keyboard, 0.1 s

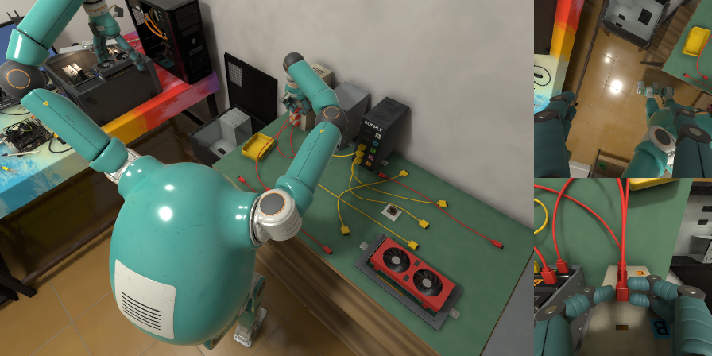R 89 819 981, 9 99 10, -75 0 66, 16, tips 0 -19 129, 12 13 129, -12 14 130. L -474 502 866, 0 100 0, 91 0 -41, 126, tips 0 75 145, 12 -74 147, -12 -74 147. Base. Camera 1722, -3 79 62, 100 4 0

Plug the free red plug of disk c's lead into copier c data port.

R> z12 thumb 0 2 0
